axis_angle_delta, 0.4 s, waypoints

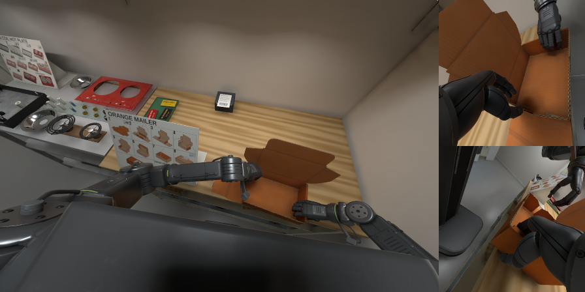R 244 -318 894, 1 4 -100, 14 99 4, 32, tips 14 17 104, 18 62 105, 0 61 105, -11 61 102, -23 65 92. L 339 -92 980, -1 -2 -100, -57 82 -1, 27, tips 13 -20 105, 18 -59 106, 4 -59 106, -11 -59 102, -23 -61 92. Base. Head 8 58. Camera 120 8 1565, 53 8 -85, 14 -99 0

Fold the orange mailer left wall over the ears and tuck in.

right position: 0.0 0.0 0.0; gripper: 3.9; thumb: -0.1 -0.3 0.1; index: 0.0 0.3 0.0; middle: 0.2 0.5 0.1; ring: 0.1 0.5 0.0; little: 0.0 0.2 0.0
left position: 6.3 9.0 -4.2; rotation: 0.20 0.24 0.95 39.4; gripper: 2.7; index: 0.0 0.0 0.0; ring: 0.0 0.0 0.0; little: 0.0 0.0 0.0
base: 0.0 0.0 0.0
